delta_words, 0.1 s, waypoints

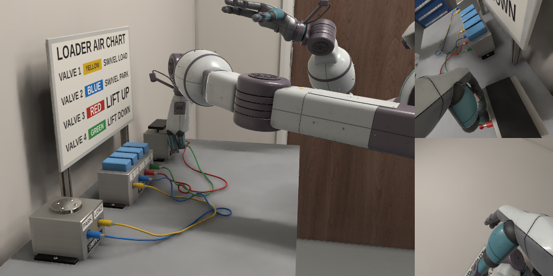R 102 38 1355, -83 -13 -54, -51 -24 83, 119, tips 21 -14 152, 30 130 154, 6 130 155. L -92 450 1362, 1 91 42, 3 -42 91, 0, tips 24 -45 133, 27 -70 136, 9 -55 79. Camera 488, 0 30 96, 100 0 0

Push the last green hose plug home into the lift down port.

R left 1 down 1 L right 12 tipaway 0t500501500i500499500m500500500
